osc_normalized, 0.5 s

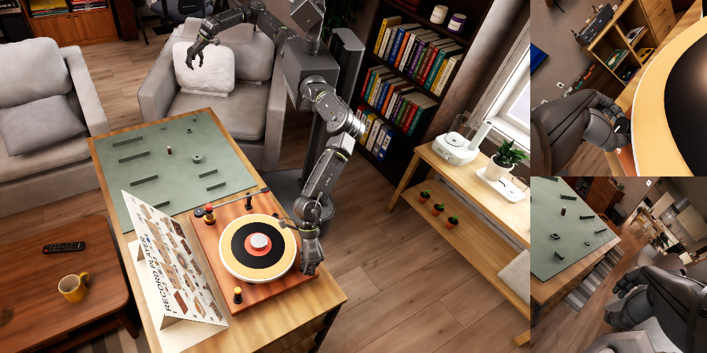R 522 -284 181, 0 0 -100, 94 34 0, 31, tips 13 18 105, 20 61 105, 6 61 106, -8 34 56, -18 32 50. L 259 801 65, 1 1 -100, 5 -100 -1, 22, tips 12 -21 104, 20 -56 106, 5 -55 105, -8 -36 47, -18 -35 43. Base. Camera 556 1307 1067, -18 -66 -73, -98 20 6

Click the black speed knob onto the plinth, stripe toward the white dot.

[0.000, -0.005, -0.001, 0.000, 0.000, 0.000, 0.24, 0.000, 0.000, 0.000, 0.000, 0.000, 0.000, 0.000, 0.000, 0.000, 0.000, 0.000, 0.000, 0.000, 0.000, 0.000, -0.003, 0.001, -0.001, 0.006, -0.001, 0.018, 0.82, 0.000, 0.000, 0.000, 0.000, 0.000, 0.000, 0.000, 0.000, 0.000, 0.000, 0.000, 0.000, 0.000, 0.000, 0.000, 0.000, 0.000, 0.000]
